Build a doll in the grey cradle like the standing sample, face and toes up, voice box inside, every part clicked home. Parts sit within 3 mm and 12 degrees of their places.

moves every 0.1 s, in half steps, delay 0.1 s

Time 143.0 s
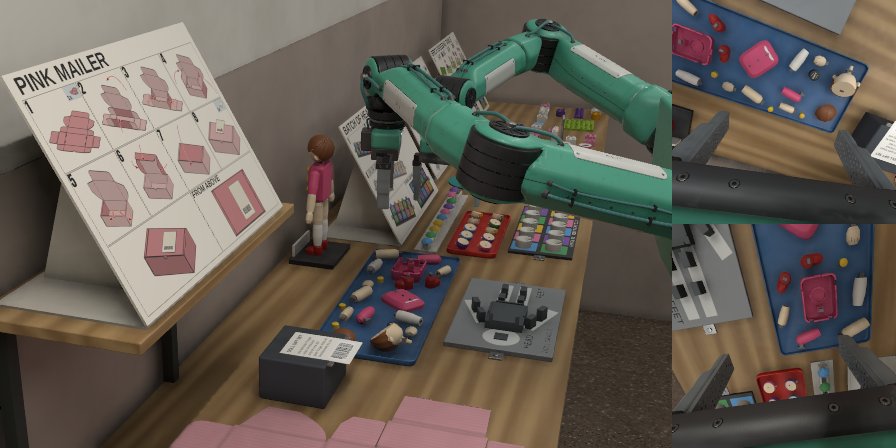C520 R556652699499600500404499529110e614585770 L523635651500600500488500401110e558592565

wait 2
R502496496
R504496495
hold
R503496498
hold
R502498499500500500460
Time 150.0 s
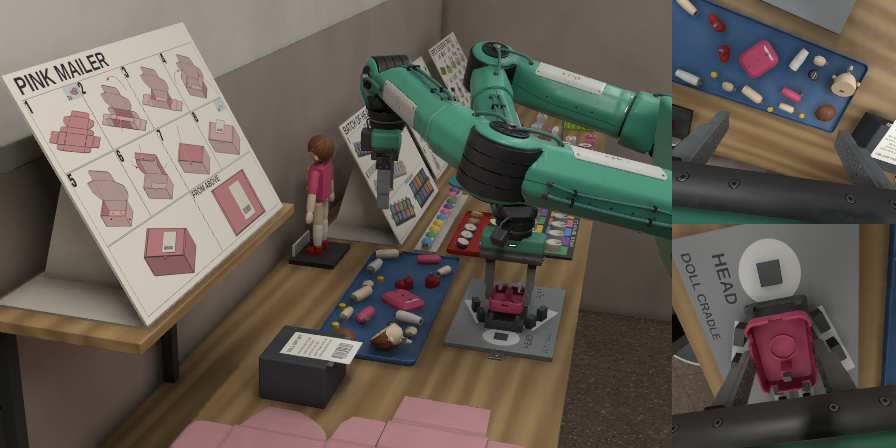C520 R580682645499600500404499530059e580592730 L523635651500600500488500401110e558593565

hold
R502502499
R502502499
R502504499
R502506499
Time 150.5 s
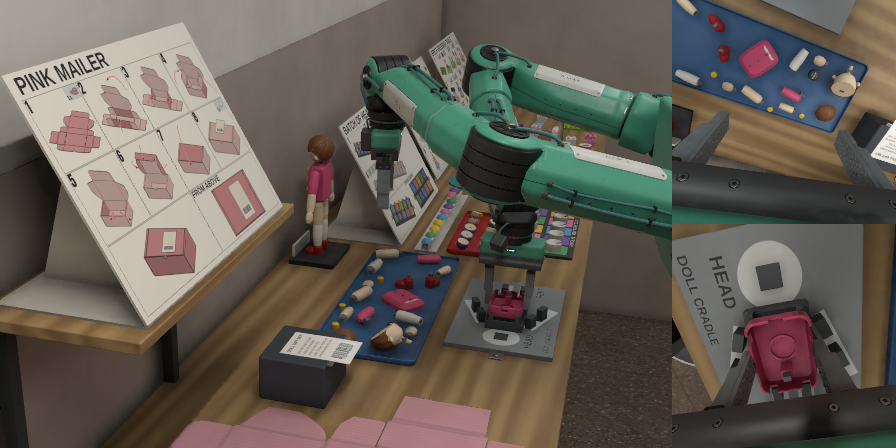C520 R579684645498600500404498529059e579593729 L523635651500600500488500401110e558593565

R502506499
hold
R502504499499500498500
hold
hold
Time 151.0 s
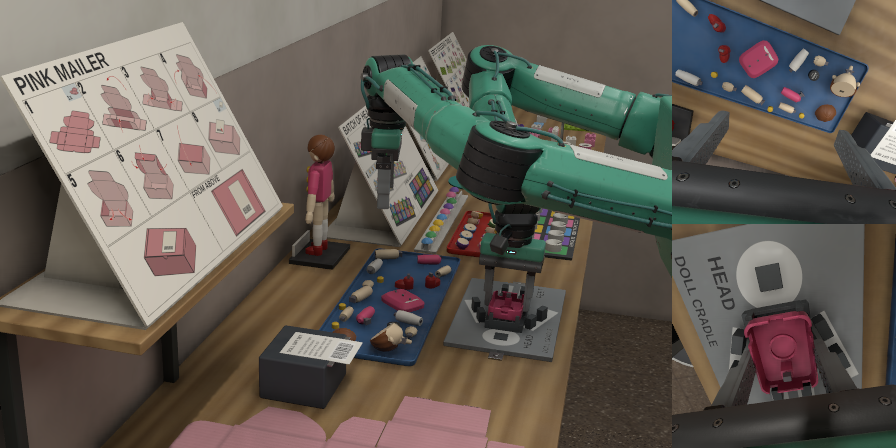C520 R579684645498600500405498530059e579594729 L523635651500600500488500401110e558593565

R503498501
R503492501
R502494499
R503500498
R503506498
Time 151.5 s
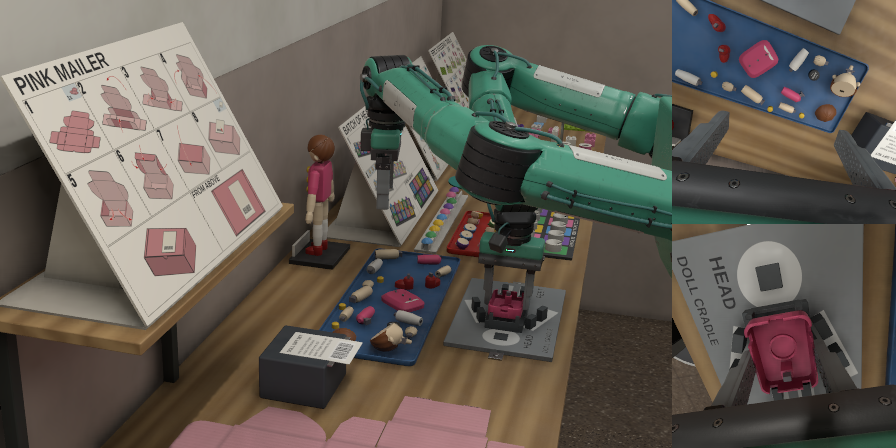C520 R579684645499600500404499530059e579594730 L523635651501600500488500401110e558593565

R502506499
hold
hold
hold
R503498501501500502510
R503498501500500500505
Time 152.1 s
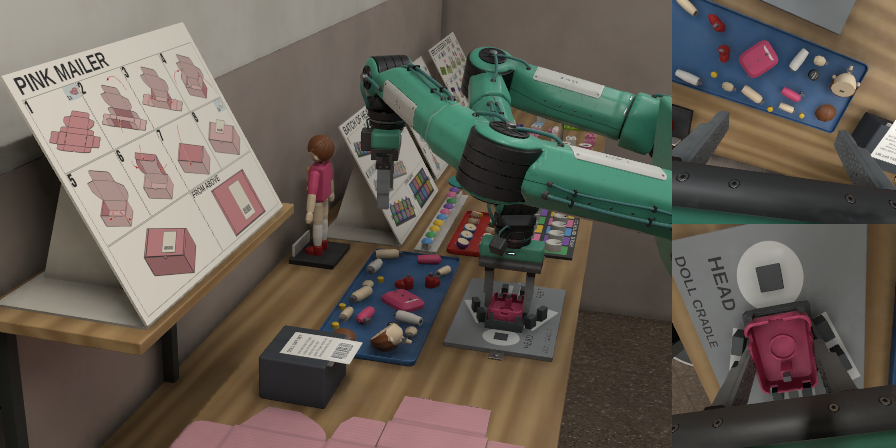C520 R580685644499600500404499530063e579594730 L523635651500600500488500401110e558593565

R502498499500500500500
hold
hold
hold
R501480502 L504516492500508500460
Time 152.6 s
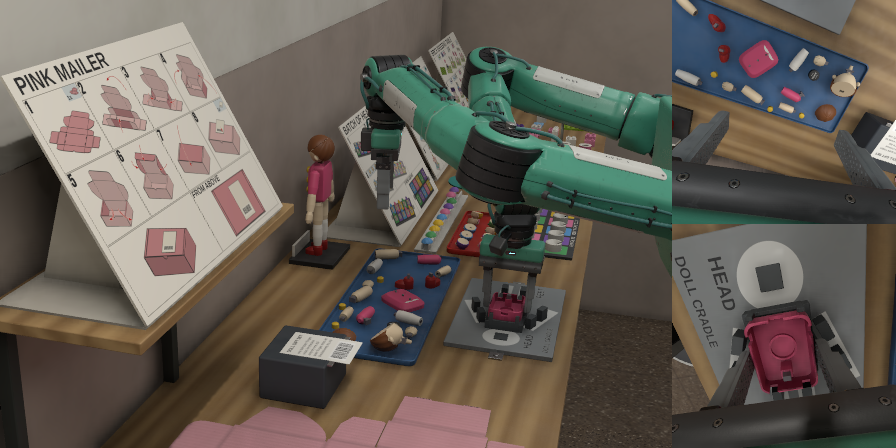C520 R580685644499600500404499530064e579594730 L523635651500600500488500401110e558593565

R502458511 L506540484500518500460
R503440541e533464550 L507572471500530500460
R504434579e556460585 L511598462500542500460
R504434605e577468612 L512616456500548500470
R506436618e591482620 L514620455500552500500
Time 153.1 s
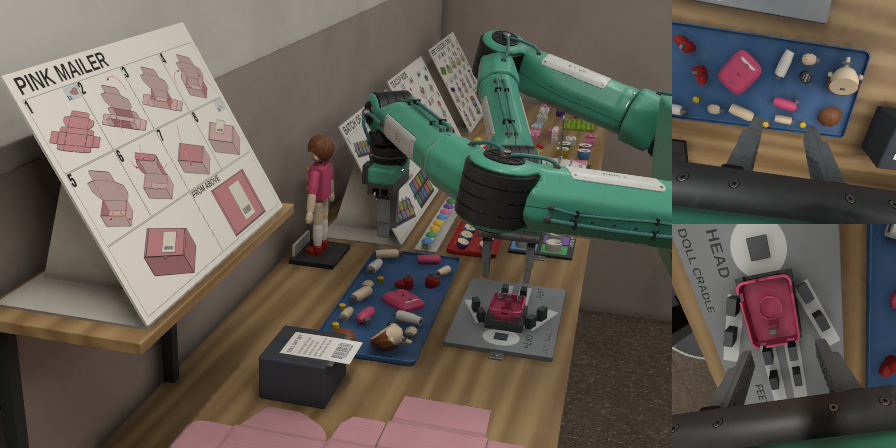C520 R580671659498600499404499529064e591586746 L525655643500600500459500409034e557604556

R507438623e603490619 L514618455500552500500
R506440625502500499500e611498611 L513608458500546500500
R506440625e617506600 L509584466500536500500
R505440624e619514589 L506554477500524500500
R505440624e617520576 L503524491500512500500
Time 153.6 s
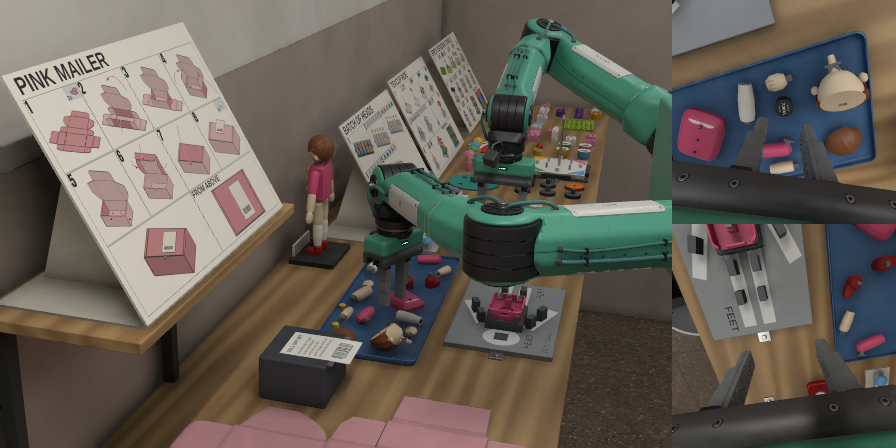C520 R581655692498600499404499529064e621586775 L527680634500600500429500430034e558617546

R506440625501500497500e614528564 L502506496
R506438625e606532552
R504438622e597534542 L501498497
R503442618e582532530
R503446610
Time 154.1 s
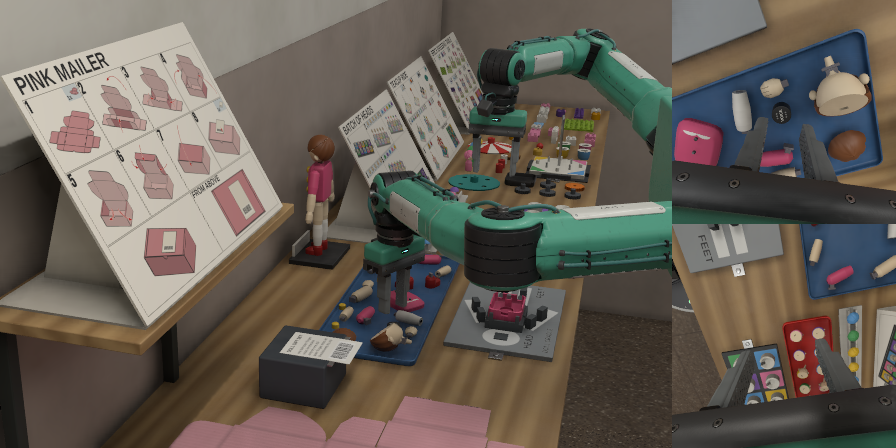C520 R583640724499600499404500529064e649594788 L527682634501600500428500431034e558618546

R503458584
R503472555
R500484526
hold
hold
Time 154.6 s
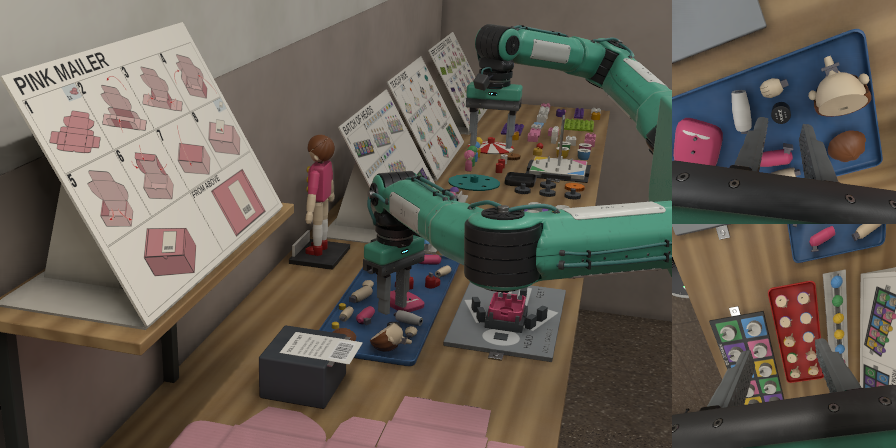C520 R583633738499600499404500529064e657598791 L527682634501600500428500431034e558618546

R502498499502500499500
hold
hold
R502498496
L503496498
hold
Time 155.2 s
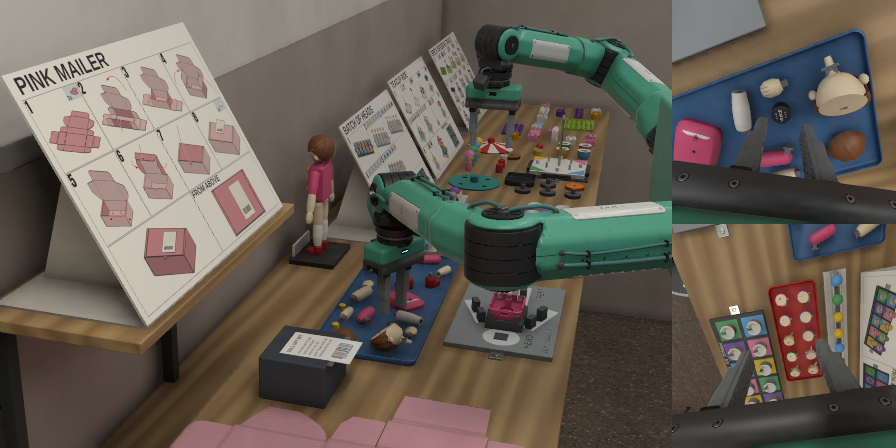C520 R583633738500600500404500529064e656598790 L527681634501600500428500431034e558617546

hold
hold
L503510498
L504524499
L506536501
L504538502
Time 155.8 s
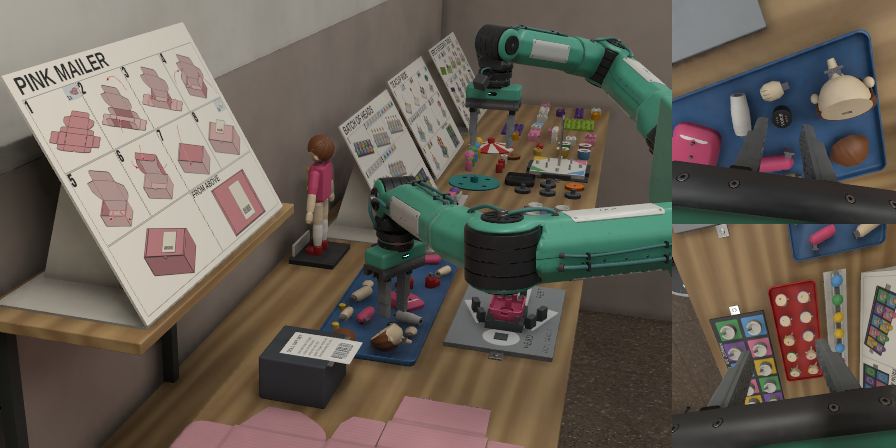C520 R583633737500600500404500529064e656598790 L527686634500600500428500431034e558620546

L503534501
L502526499
L503514498
hold
hold
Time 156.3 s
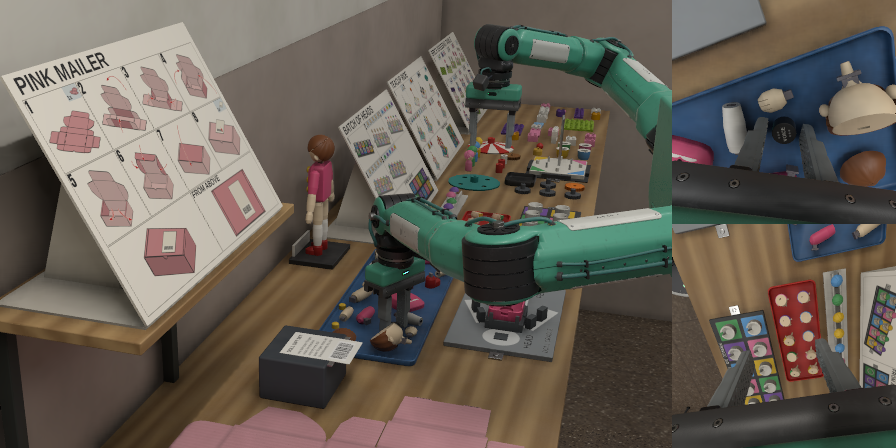C520 R583633737500600500404500529064e656598790 L528692634501600500428500431034e558623547

L501498497501500502466
hold
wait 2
L502498499
hold
hold
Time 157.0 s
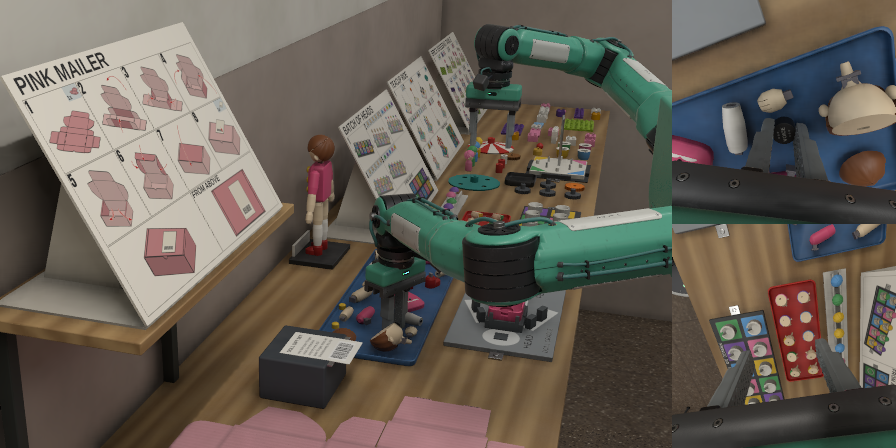C520 R583633738500600500404500529064e656598790 L528692634500600500428500431021e558623546

L506478498500504500500
L517460501500510500500
L556454509502532499500e499472496
L599462516502554499500
L623464520500570500500
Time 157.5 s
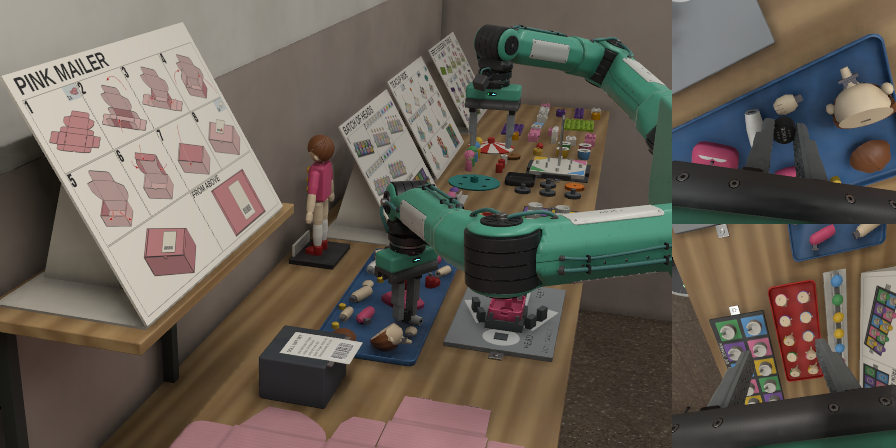C520 R583633738500600500404500529064e656598790 L538684636500600501414500448021e558618545

L631466521500576500500
L635468523499578498500e493484519
L634470522499578498500e494484530
L621484521499570498500e491492534
L600502518501558497500e494500538
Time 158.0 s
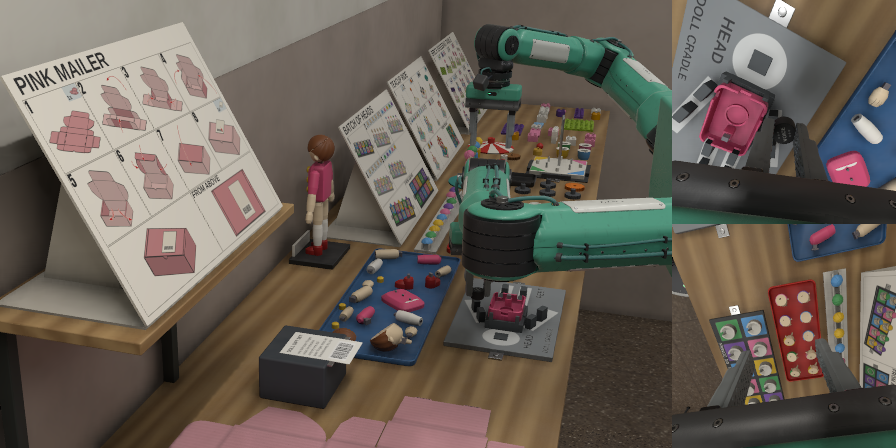C520 R583633738500600500404500529064e656598790 L572677642500600500401500514021e557615550

L562522510502536499500e495512525
L527536501
L508526497500502500500
hold
hold
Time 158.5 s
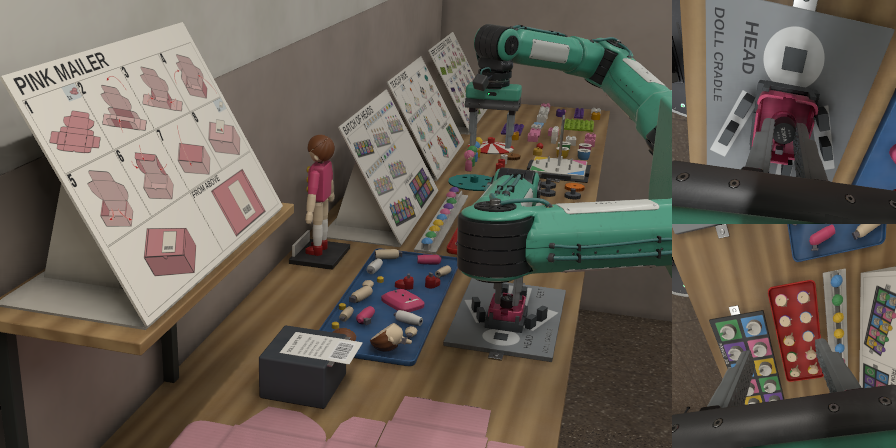C520 R583633737500600500404500529064e656598790 L580682643501600500404500529021e556618553

hold
hold
hold
L502504499
L503506501
hold
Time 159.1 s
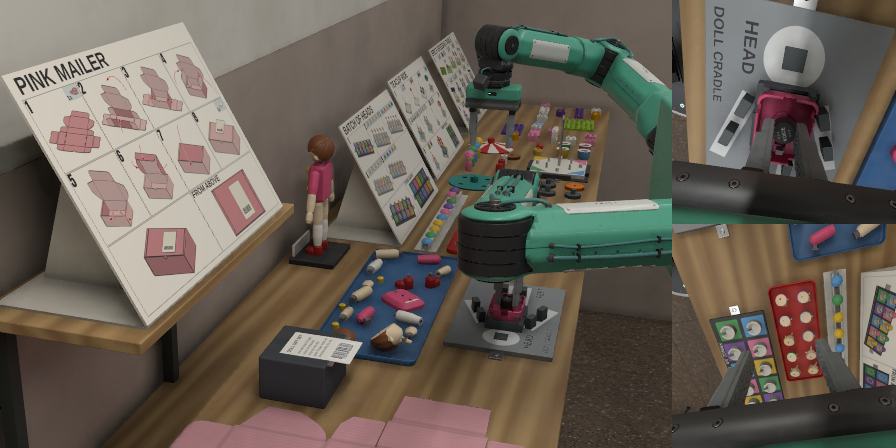C520 R583633737500600500404500529064e656598790 L580683643500600500404500529021e556618554

L502502499
L501504497
L502506496
L503506498
L502506499
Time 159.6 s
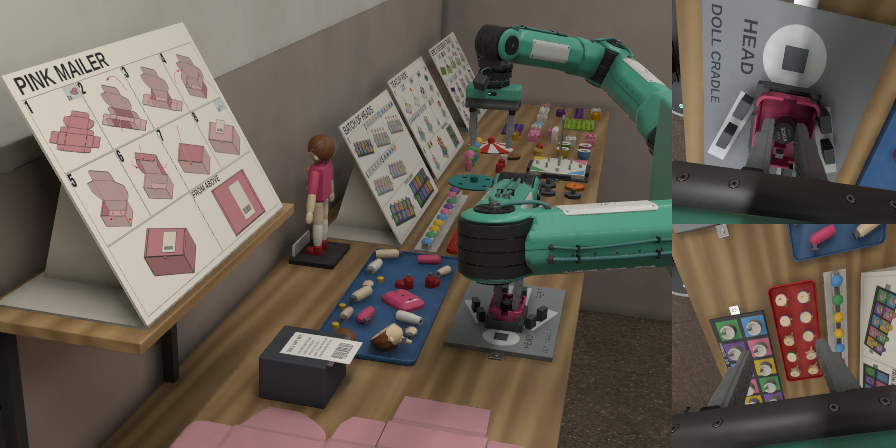C520 R583633737500600500404500529064e656598790 L580684643500600500404500529021e556619554

L502504499
hold
hold
hold
L501498497500500500510
L501498497500500500505
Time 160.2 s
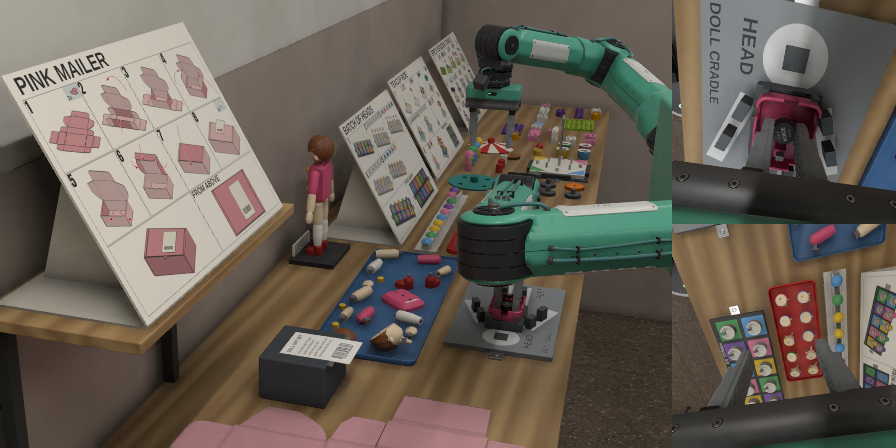C520 R583633738500600500404500529064e656598790 L580685643500600500404500529022e556619554

hold
hold
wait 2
L502482499
L494464499500496500500
L462460501500476500500
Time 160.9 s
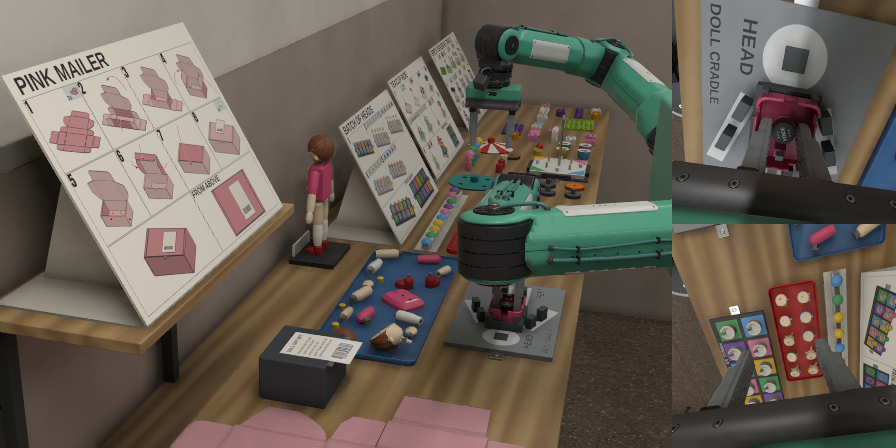C520 R583633738500600500404500529064e656598790 L580683643501600500404500529026e556617553

L425470502503454501500
L394490503503436501500
L380506503501426502534e501502497
L374514504500424500500e499506506
L375514506501424502500e497508514
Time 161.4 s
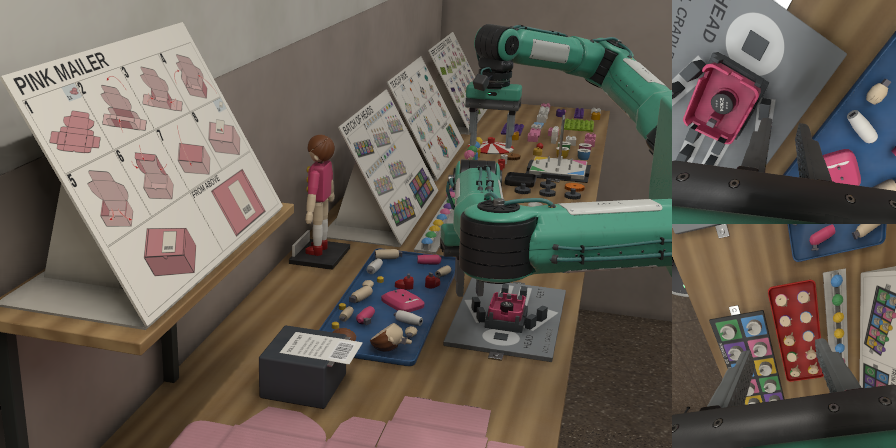C520 R583633737500600500404500529064e656598790 L556679645500600501402500479045e557617551

Re500496500 L375514506501422502500e499512524
L374512504501422502500e494512535
Re497494499 L380512503502426503500e496512538
L392514504501434504500e495514544
L418506503499450503500e498506537
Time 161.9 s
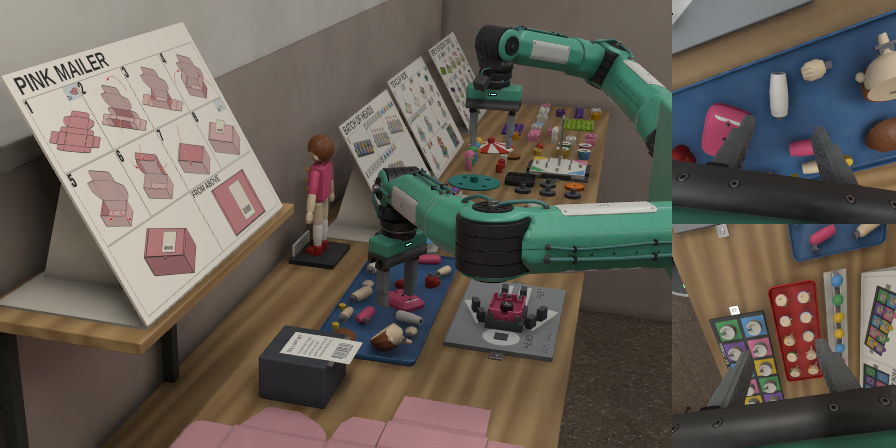C520 R583633738500600500404500529064e656598790 L523683646500600501438501422060e556619559

L448508501501468502500
L474500500501484502500
hold
hold
hold
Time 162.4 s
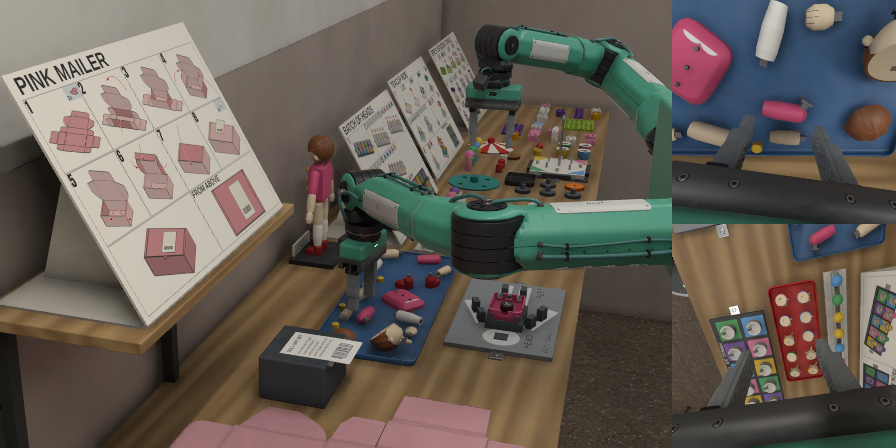C520 R583633737500600500404500529064e656598790 L513685647499600501455500411060e555620563

L502514499
L502530499
L502536499
L502532499
L503518498
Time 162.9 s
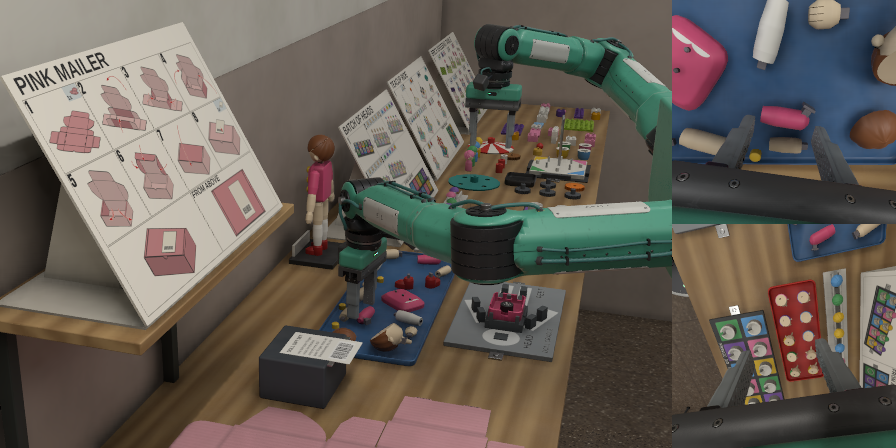C520 R583633738500600500404500529064e656598790 L513691647499600501455500411060e556624563

hold
L501498497
L501498497500500500460
L502498499500500500460
L503498498500500500460
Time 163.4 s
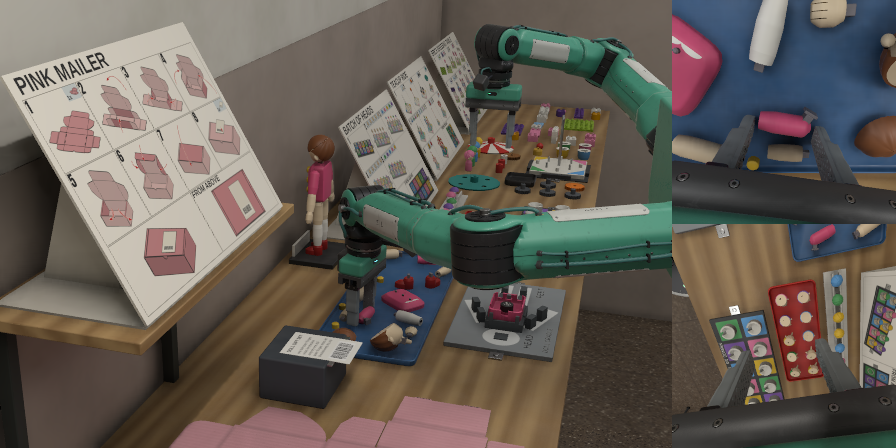C520 R583633738500600500404500529064e656598790 L513692647499600501455500411049e556625563

L503498498500500500490
L501498497500500500490
L502498499500500500490
hold
hold
hold
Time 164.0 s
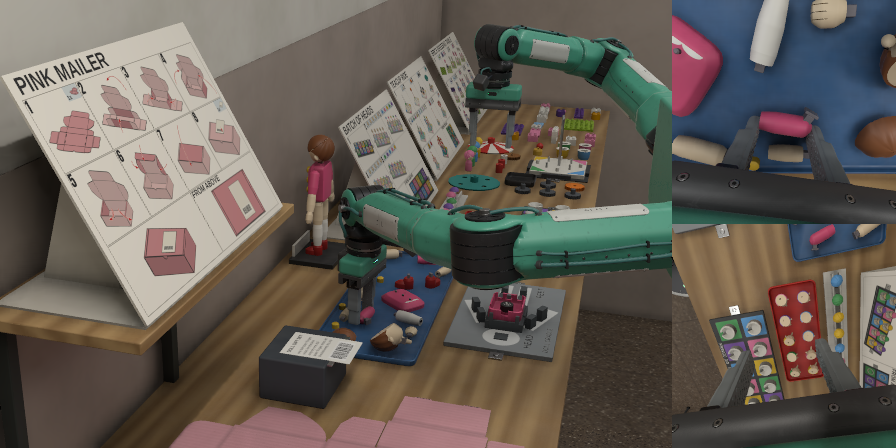C520 R583633738500600500404500529064e656598790 L513692647499600501455500411048e556625564

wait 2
L505482497
L515466497500496500500
L548460497500486500500e499476484
L584466497500474500500e502478467
L612472496502468499500e504484462
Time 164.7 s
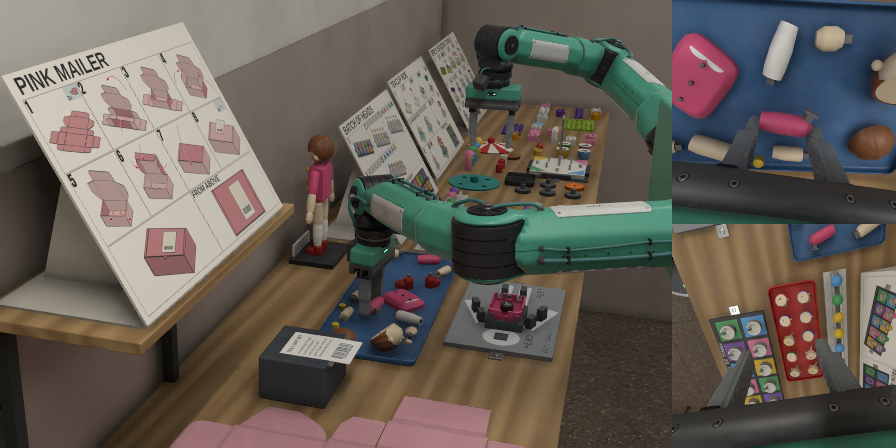C520 R583633738500600500404500529064e656598790 L523686647498600500464500407048e556620559

L625476497501464497500e503492469
L628478497501462497500e503494479
L626480496499462498500e502492484
L622480496501464497500e501490490
L610484497501468497500
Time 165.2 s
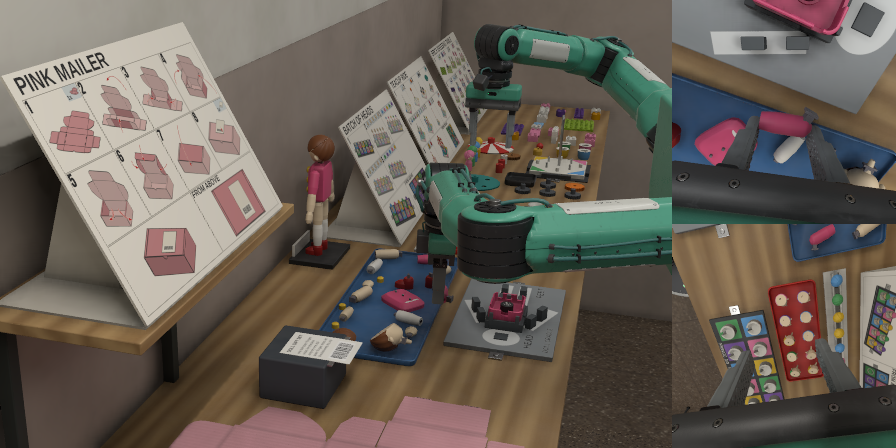C520 R583634738500600500404500529064e656598790 L555680646499600500496500400048e556617553

L577494497501478497500
L547508498499486498500
L521510498
hold
hold
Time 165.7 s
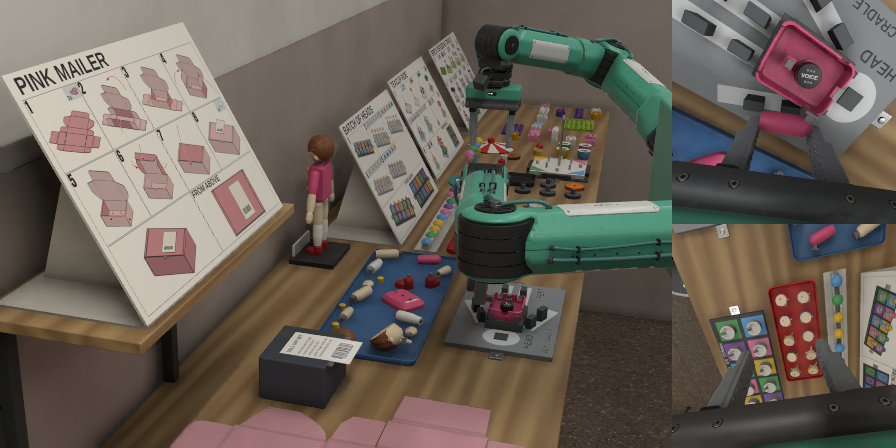C520 R583633737500600500404500529064e656598790 L566681646500600500508500400048e556618553

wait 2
L502502496
L504506495
hold
L503502498
L502502499
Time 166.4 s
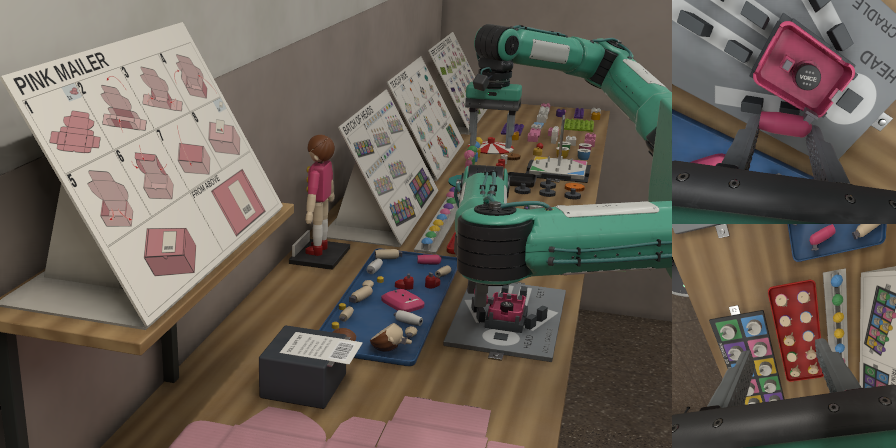C520 R583633737500600500404500529064e656598790 L566682646500600500508500400048e556619553

L502504499
L502506499
L502506499
hold
hold
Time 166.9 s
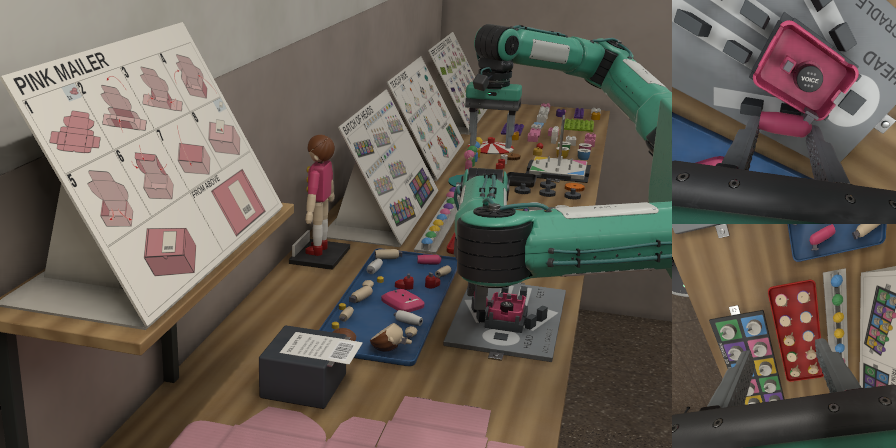C520 R583633738500600500404500529064e656598790 L566683646500600500508500400048e556620553

hold
L502502496
L502506496
L501508497501500502500
L502508499
L502504499
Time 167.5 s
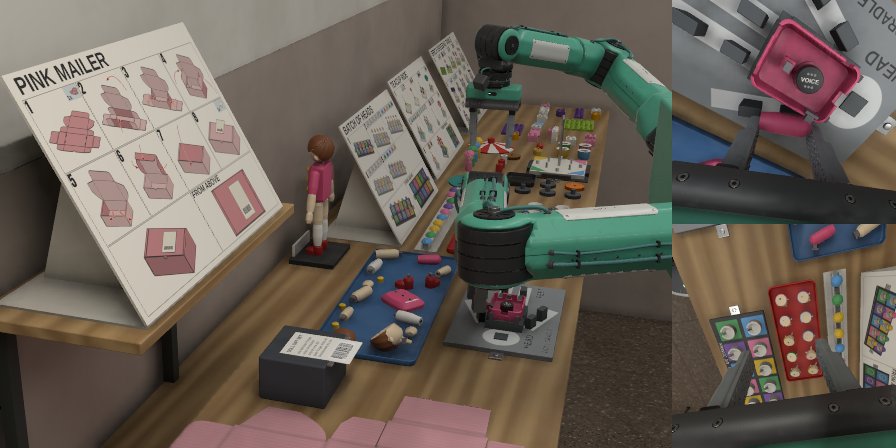C520 R583633738500600500404500529064e656598790 L566685646499600500508500400048e556621553

L502500499501500502510
L502500499501500502505
hold
hold
hold
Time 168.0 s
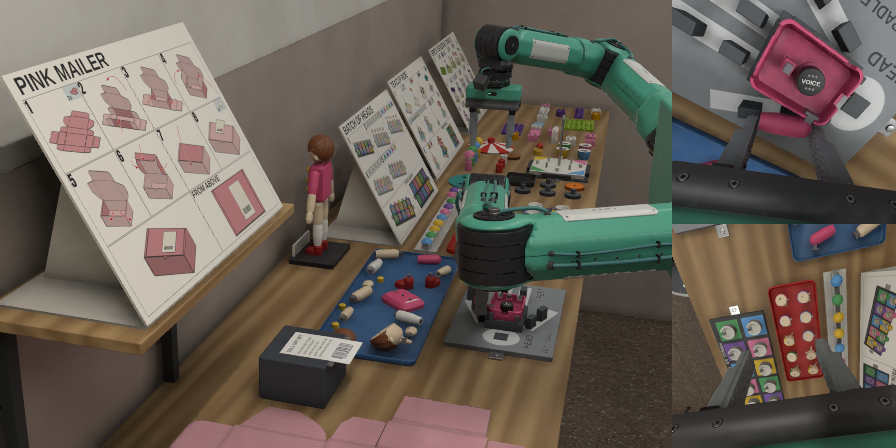C520 R583633738500600500404500529064e656598790 L566685646499600500508501400053e556621553

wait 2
L501476497500502500500
L497456495497510499500
L484456487496542501500
L470468477493574500500e502474492
L460484471490592499500e502476489
